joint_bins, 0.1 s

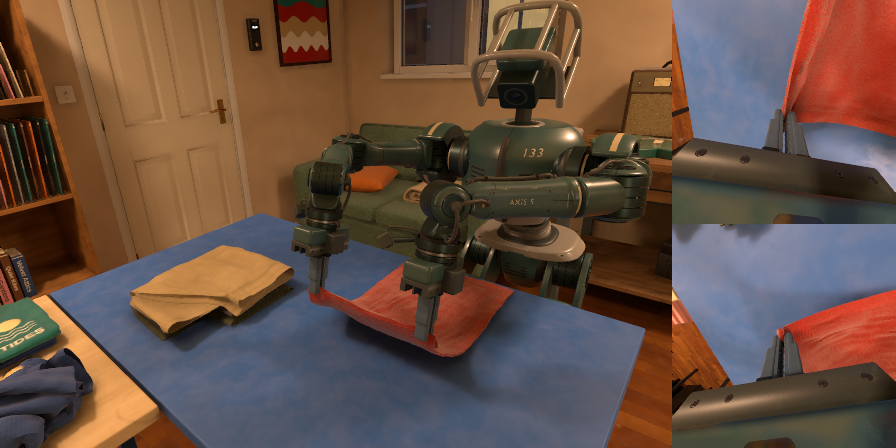R joints 101 19 -96 56 -89 82 -53, 648 -149 894, 25 0 -97, -97 0 -25, 4. L joints 99 10 -94 51 89 -83 -50, 646 85 892, 25 0 -97, -97 1 -25, 5. Torso joints 245. Base. Camera 1146 369 1311, -68 -63 -37, -66 75 -6

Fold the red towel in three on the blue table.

128 128 128 128 128 128 128 0 128 128 128 128 128 128 128 16 128 128 128 128
